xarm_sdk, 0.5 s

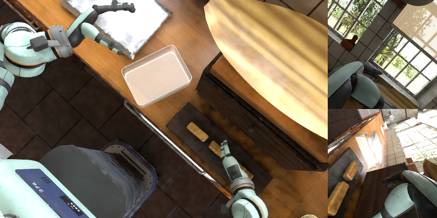R 458 -286 1064, 47 5 -88, 31 93 22, 81, tips 13 -10 103, 18 89 104, 3 90 105. L 448 102 1449, 49 -87 -8, -87 -50 5, 81, tips 13 10 103, 18 -89 104, 3 -89 105. Camera 306 -141 1999, 13 13 -98, 67 -74 -1
right.set_servo_cartesian([457.5, -285.6, 1063.8, 166.2, 24.6, 155.9])
right.set_gripper_position(850)
right.move_thumb(12.7, -10.3, 103.3)
right.move_index(17.8, 89.0, 104.3)
right.move_middle(3.4, 89.6, 105.3)
left.set_servo_cartesian([447.6, 101.5, 1448.8, 149.1, -84.6, -29.3])
left.set_gripper_position(850)
left.move_thumb(12.7, 10.3, 103.3)
left.move_index(17.8, -89.0, 104.3)
left.move_middle(3.4, -89.5, 105.3)

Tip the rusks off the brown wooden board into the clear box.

right.set_servo_cartesian([485.1, -282.8, 995.9, 179.1, 34.9, 176.8])
right.move_thumb(12.6, -10.3, 103.3)
left.set_servo_cartesian([447.7, 101.5, 1448.9, 149.0, -84.6, -29.3])
